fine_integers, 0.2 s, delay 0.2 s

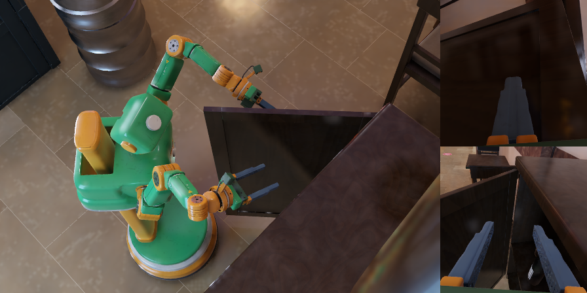R 439 -177 1198, 80 48 -36, 52 -85 1, 56. L 498 75 1058, 79 -53 -29, 14 -30 94, 0. Camera 422 -768 2712, -7 41 -91, 100 -1 -8
43949,-17727,119778,-22836,-6521,-15625,5566,49761,7536,105775,17896,7629,7866,0

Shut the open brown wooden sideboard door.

44224,-18555,119549,-22815,-6466,-15598,5566,52488,-2594,105730,17860,7406,7825,22
